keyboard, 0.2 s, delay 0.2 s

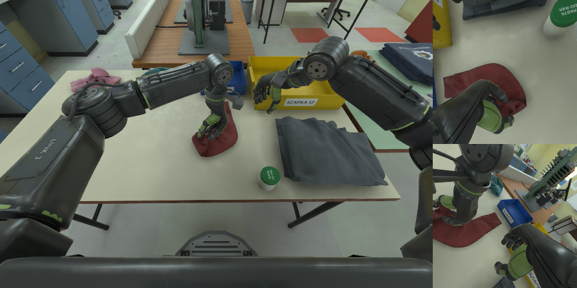R 156 375 428, -1 100 0, -50 -1 87, 40, tips 15 19 124, 21 74 125, 4 74 125, -13 75 122, -28 77 109. L -39 454 362, -59 72 -36, -62 -69 -37, 35, tips 15 -25 125, 21 -69 126, 4 -81 126, -13 -70 122, -28 -72 109. Base. Head 0 54. Camera 515, 0 81 58, 100 0 0

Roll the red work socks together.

L> a7 r8 s4 i4 l6 z5
